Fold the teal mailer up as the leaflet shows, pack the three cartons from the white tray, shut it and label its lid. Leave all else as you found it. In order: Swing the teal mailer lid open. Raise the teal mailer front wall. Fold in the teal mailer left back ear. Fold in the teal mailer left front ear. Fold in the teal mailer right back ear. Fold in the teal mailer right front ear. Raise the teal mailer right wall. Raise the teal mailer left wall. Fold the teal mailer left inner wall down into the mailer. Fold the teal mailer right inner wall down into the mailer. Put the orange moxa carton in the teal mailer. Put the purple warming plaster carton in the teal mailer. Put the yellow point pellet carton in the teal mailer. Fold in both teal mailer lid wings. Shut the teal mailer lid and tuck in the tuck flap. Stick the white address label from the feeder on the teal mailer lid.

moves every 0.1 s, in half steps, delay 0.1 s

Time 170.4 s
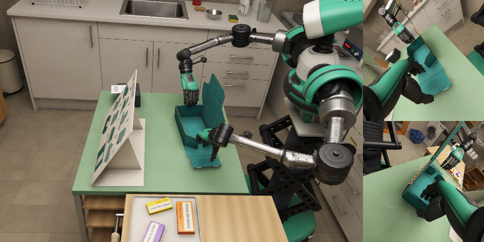C536 R528697558500600500538500408032t515523624i521570626m504571625r488571622l473573609e586633620 L547700474498600509520509403071t515496625i521409625m504410625r488408622l472410608e622642406

R502554499 L505538524494498500500t500488500i500512500m500512500r500512500l500506500
R502536499 L502540521t500491500i500511500m500506500r500511500l500504500
L499540520t500498500i500505500m500505500r500505500
R500502500 L499528513t500498500i500504500m500503500r500503500
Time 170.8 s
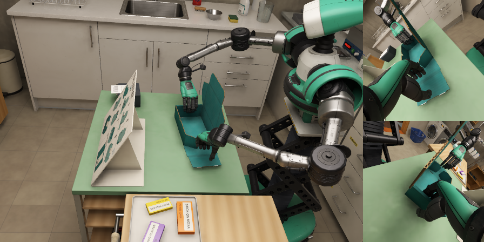C536 R528706558500600500538500408032t515523624i521570626m504571625r488571622l473573609e586637618 L548707479498600505521505402045t515483625i521423626m504422625r488423622l472421609e620646408

Lt500497499m500502500l500501500
L500502500t500499500m500501500
Lt500497500i500503500m500501500
Lt499500500i499500500
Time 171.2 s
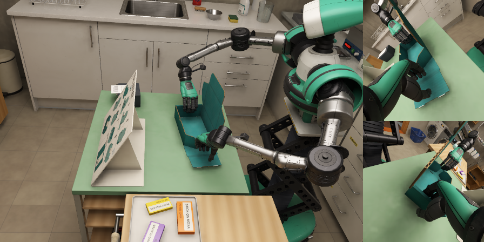C536 R528706558500600500538500408032t515523624i521570626m504571625r488571622l473573609e586637618 L547710480498600505521505402041t515481624i521425626m504425625r488424622l472422609e619647409

Li500499500
Rt500506500i500494500m500496500r500495500l500496500 Lt500501500
hold
Rt500505500i500493500m500496501r500495500l500495500
Rt500505500i500493500m500496501r500495500l500495500
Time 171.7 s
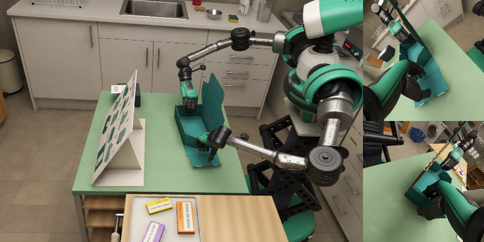C536 R528706558500600500538500408023t515528625i521565626m504567625r488567622l472569610e586637618 L547710480498600505521505402041t515481624i521425626m504425625r488424622l472422609e619647409

Rt500504500i500493500m500495500r500495500l500494500
Rt500504500i500493500m500494500r500494500l500494500
Rt500505500i500498499m500494499r500494500l500494500
Rt500505500m500494500r500494500l500494500
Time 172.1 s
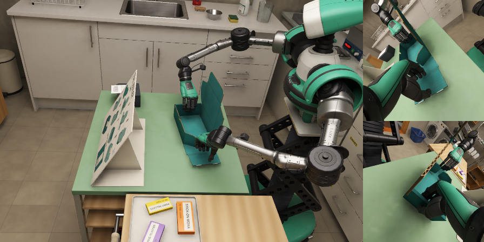C536 R528706558500600500538500408012t515533625i521558626m504561626r488560622l472562610e586637618 L547710480498600505521505402041t515481624i521425626m504425625r488424622l472422609e619647409

Rt500500499m500494500r500494500l500494500
Rt500499500m500495500r500494500l500494500
Rt500502500m500499500r500497500l500497500
Rt501515496i499494498m500498498
